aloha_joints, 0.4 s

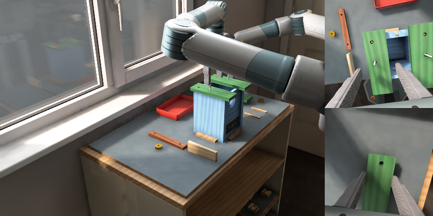R joints 86 50 -103 81 -90 74 -144, 663 -414 53, -1 0 -100, -10 -99 0, 58. L joints 103 12 -91 97 -77 91 -101, 552 -35 285, 0 0 -100, -10 -100 0, 76. Torso joints 701. Base. Camera -33 1121 816, 52 -72 -45, -82 -57 -4
[1.798, 0.216, -1.581, 1.699, -1.350, 1.581, -1.755, 0.60, 1.492, 0.881, -1.791, 1.408, -1.570, 1.290, -2.509, 0.46, 0.701, 0.000, 0.000, 0.000]

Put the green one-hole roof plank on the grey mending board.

[1.798, 0.218, -1.580, 1.701, -1.350, 1.581, -1.756, 0.60, 1.493, 0.879, -1.791, 1.411, -1.570, 1.292, -2.505, 0.37, 0.701, 0.000, 0.000, 0.000]
